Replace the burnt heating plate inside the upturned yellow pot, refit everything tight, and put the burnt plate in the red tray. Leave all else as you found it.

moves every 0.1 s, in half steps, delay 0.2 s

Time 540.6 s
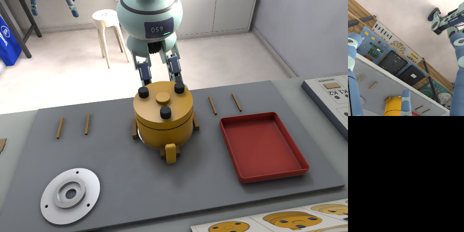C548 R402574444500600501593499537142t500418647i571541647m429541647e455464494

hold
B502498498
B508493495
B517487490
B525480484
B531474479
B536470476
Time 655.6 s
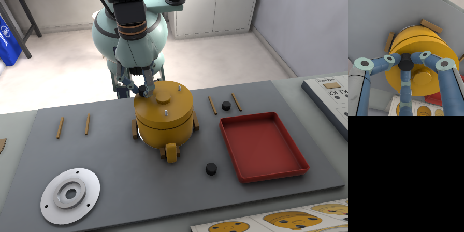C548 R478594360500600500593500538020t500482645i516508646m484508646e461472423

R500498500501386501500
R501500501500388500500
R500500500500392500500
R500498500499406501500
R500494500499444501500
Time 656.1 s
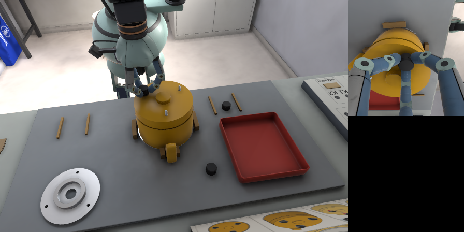C548 R478593360500600500513500599020t500482645i516508646m485509646e461472423

R500490500500480500500
Rt500507497i489496495m511496495
R500498500t500505498i491497496m509497496
hold
hold
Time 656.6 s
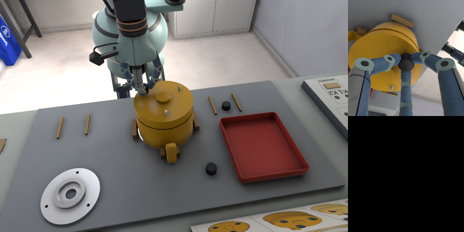C548 R478592360500600500496500600020t500482646i516509646m484509646e461471423

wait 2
R500496500
R500490500
R500482500
R496478501500502500500
R480486508500512500500
R460500513500524500500
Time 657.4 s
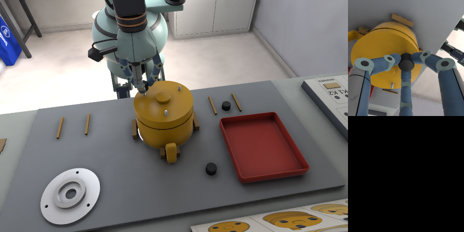C548 R477588361500600500498500600020t500482646i516509646m484509646e460470425

R443520518500534500500
R430536522500542500500
R423548523500546500500
R421556524500546500500i490496495m509495495
R421564524501544501500
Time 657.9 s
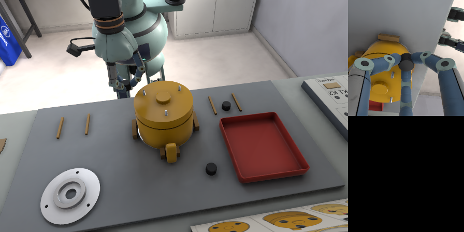C548 R459597366500600500534500594020t500482646i516509646m484509646e455469426

R424566524501544501500t501507497i489495494m511495494
R431566520499546501500t501508497i488495494m513495494
R443564518499544501500t501509496i487495494m513494493
R460558513500536500500
R479548506500528500500i487494494
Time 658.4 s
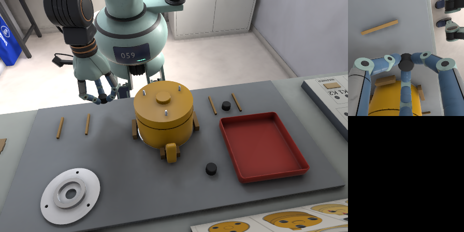C548 R442613371500600500567500574020t500483645i516509646m484509646e447476416

R490536504500516503500t501506497i489495495m511495495
R499524501t501504498i491496496m509496496
R500516500
R499510499t501505498
Rt501505498
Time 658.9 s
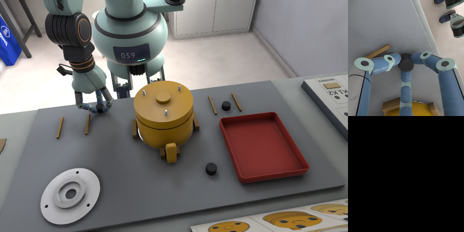C548 R439623372500600500576500564020t500482645i516509646m484509646e445481410

hold
Rt501506497i489496495m510496495
Rt501506498i490496496m509496496
Rt501505499i492497497m508497497
Rt500501500i497499499m503499499
R501500501t500499500i501500500m499500500
Rt500496500i503501500m497501500
R500500500t500495500i504503500m496503500
R500494500t500488500i510506500m490507500
R500486500t500491500i508505500m492505500
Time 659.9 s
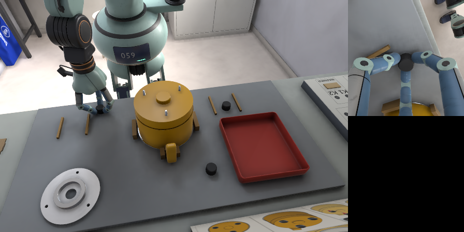C548 R439623372500600500576500565025t500479646i518509646m482509646e445481409

R500476500
R501466499499502499500m498501501
R504454499500504500500t500499501i501501501
R510442496500508500500
R529434490500512500500
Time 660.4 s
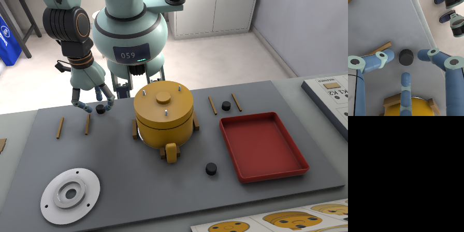C548 R439616372500600500577500564045t500470646i526515646m473515646e446476415

R546430485501516499500
R560434482501516499500
R570440478501516499500
R577450474500516500500
R583456472500516500500
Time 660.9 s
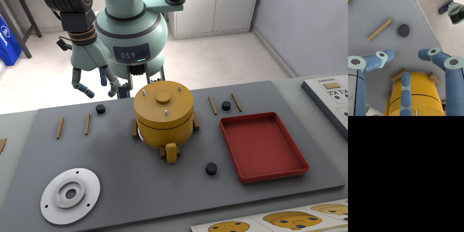C548 R450598369500600500585500553046t500469647i527515647m473515647e452469426

R586464472501516499500
R589472472500516497500
R589480472500516497500
R586488472500516497500
R576500476501516499500
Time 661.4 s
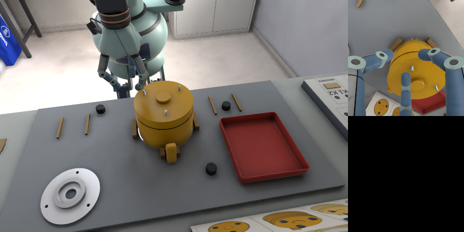C548 R474588361499600500592501539046t500469647i527515647m473515647e460469426

R559510481500516500500
R539518486499514499500
R520522492499510499500
R509514497
hold
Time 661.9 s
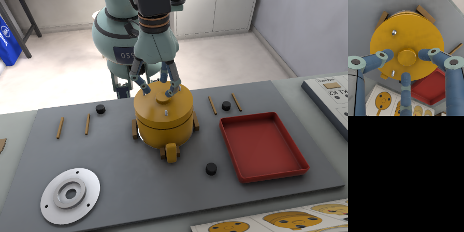C548 R490590356499600500597501526046t500469647i527515647m473515647e466474421

hold
hold
hold
R499504499
R500508497
R500510497
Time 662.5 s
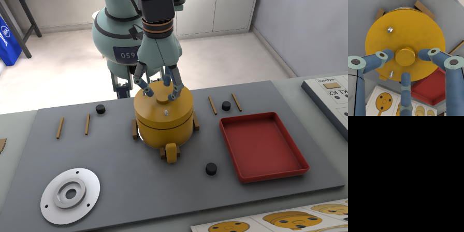C548 R491591356500600500597500525046t500469647i527515647m473515647e466474420

R500510500
R500510500
R500510500
R500508500
R500508500
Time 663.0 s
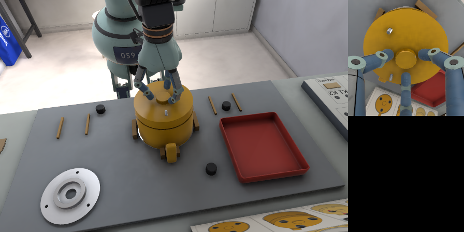C548 R491594356500600500597500525046t500469647i527515647m473515647e467476419

R500506500
R500504500
R500504500
hold
R500504500
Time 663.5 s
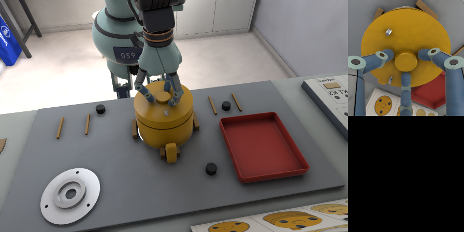C548 R491595356500600500597500525046t500469647i527515647m473515647e467476418

hold
R500500500
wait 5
Rt500506500i495497500m505497500
R499500499
Rt500506500i495497500m505497500
Rt500506500i495497500m505497500
Rt500502499i498499499m502499499
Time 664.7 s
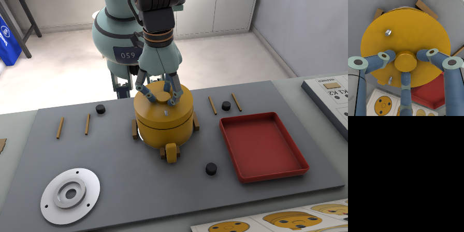C548 R491595356500600500597500525037t500474647i523513647m477513647e467476418

Rt500507497i491495496m509495496
Rt500513494i484491492m516491492
Rt500516493i480488490m520489490
R500498500
R500490500
R500480500
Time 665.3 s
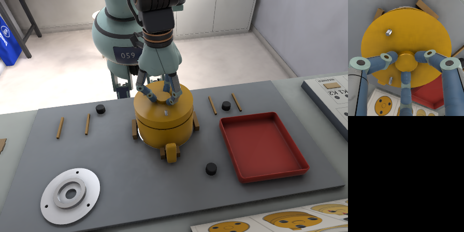C548 R491595356500600500597500525032t500476646i521512646m480512646e467476418

R500470500
R501460501
R501448501
R510446505
R540458517
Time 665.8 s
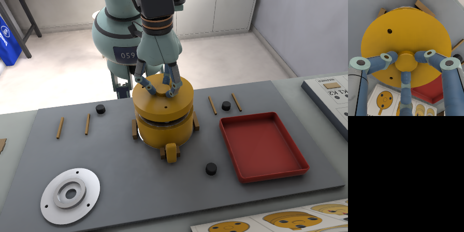C548 R491586356500600500597500525032t500476646i521512646m480512646e465473422

R573474528501500499500
R592490534
R602500539
R602506539
R602510539
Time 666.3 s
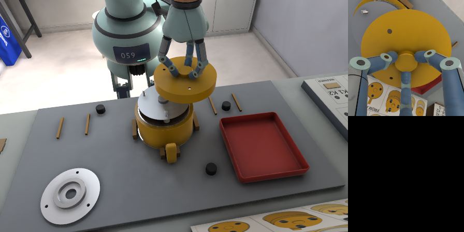C548 R510580364500600500597500524032t500476646i521512646m480512646e471471427

R602516539
R601520537
R599526539
R599532539
R596538536i482488490
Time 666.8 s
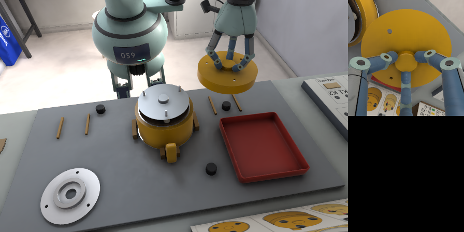C548 R538585375499600500597501524032t500476646i521512646m480512646e485477427

R592544534
R587556534
R577564530
R561572522
R545574516
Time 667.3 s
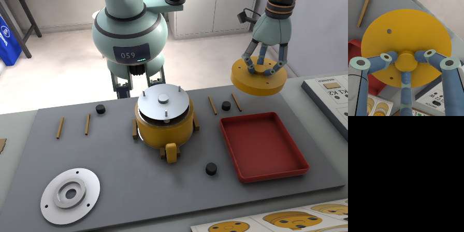C548 R564601385499600500597501524032t500476646i521512646m480512646e502489426

R525566509
R510552505
R503536500
R500524500
R500512500
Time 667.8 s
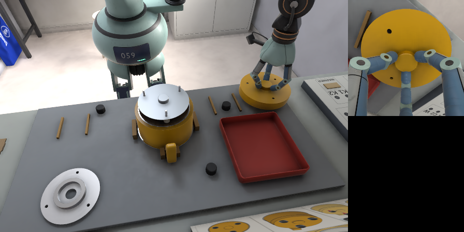C548 R569615387500600500597500524032t500476646i521512646m480512646e510499423

R499508499
R499504499
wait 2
Rt500510496i488492494m512493494
Rt500502499i497498499m503498499
R500498500t500498500i501501500m499501500
Rt500497500i503502500m497502500
Rt500496500i503502500m497502500
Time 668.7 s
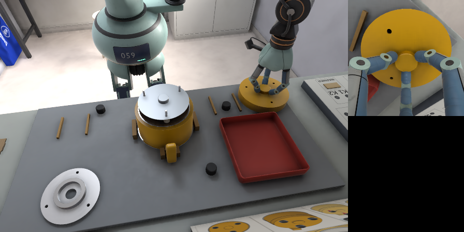C548 R569617387500600500597500524034t500475646i522513647m479512647e510500423

hold
Rm498501500
Rm498501500
hold
hold
R500498500
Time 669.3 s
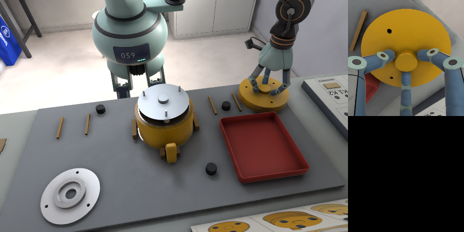C548 R569617387500600500597500524043t500471647i525515647m475515647e510500423

R500494500
R500488500
R500480500
R494472500
R480466494
R462464486
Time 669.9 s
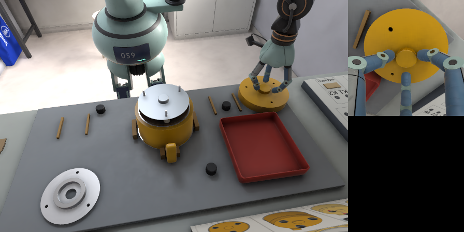C548 R569612387500600500597500525043t500471647i525515647m474515647e509497424

R443462477
R427460472
R419462469
R415462467
R412464467
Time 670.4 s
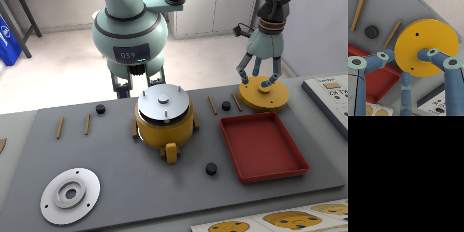C548 R552602380501600500597499525043t500471647i525515647m474515647e497487423

R412466467
R412468467
R413470466
R412472464
R411474466
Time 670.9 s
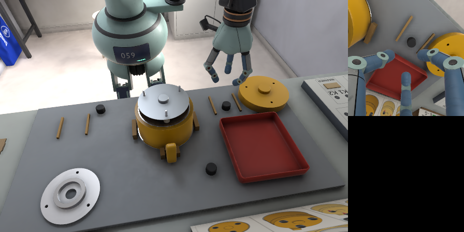C548 R526592370501600500597499525043t500471647i525515647m474515647e482477424

R409476464
R409482464
R411488466
R415496467
R427506472
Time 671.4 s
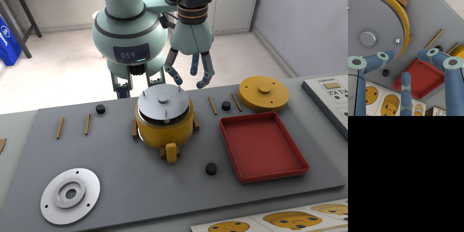C548 R503587361501600500597499525043t500471647i525515647m474515647e470473423

R447516478
R469522488
R486522494
R496514498
hold
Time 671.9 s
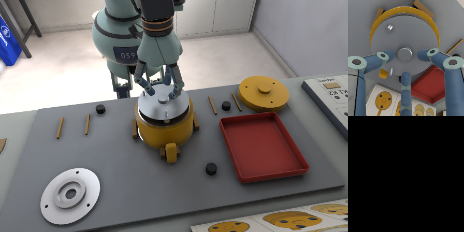C548 R491591356501600501597499525043t500471647i525515647m474515647e466475420

hold
hold
R500504500
R500508500499500501500
R500510500
R500510500
